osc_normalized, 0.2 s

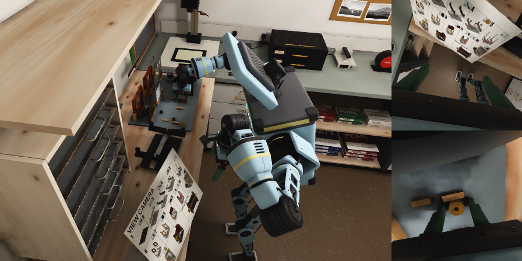R 427 -537 26, 0 0 -100, -98 18 0, 46. L 317 289 353, 26 0 -97, 0 -100 0, 110. Base. Camera 440 989 1175, -5 -73 -68, -100 4 3

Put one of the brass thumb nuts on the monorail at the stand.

[0.000, 0.000, 0.000, 0.000, 0.000, 0.000, 0.24, 0.000, 0.000, 0.000, 0.000, 0.000, 0.000, -1.00, 0.000, 0.000, 0.000]
